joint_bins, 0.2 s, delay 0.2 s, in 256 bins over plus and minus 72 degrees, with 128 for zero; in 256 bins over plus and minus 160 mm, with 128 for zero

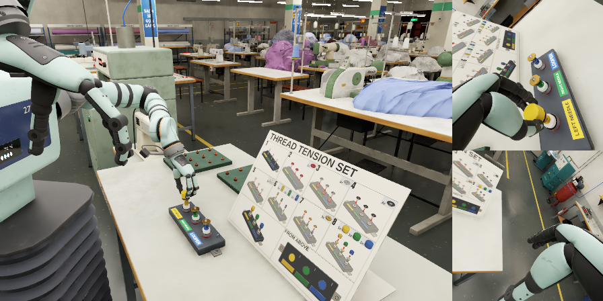R joints 105 95 -65 111 -117 98 -166, 468 -309 1225, 0 0 -100, 100 0 0, 81, tips 13 -10 103, 18 89 104, 3 90 105. L joints 43 73 -54 130 63 -63 62, 417 198 885, -2 -2 -100, -88 48 1, 19, tips 12 -23 104, 21 -55 106, 5 -55 105. Torso joints 253. Base. Camera 664 -575 1336, -14 92 -37, 99 15 -1

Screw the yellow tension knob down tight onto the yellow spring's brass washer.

128 128 128 128 128 128 128 255 128 128 128 128 128 128 128 128 128 134 124 127 114 175 118 63 13 128 128 128 128 129 128 128 128 128 128 128 128 128
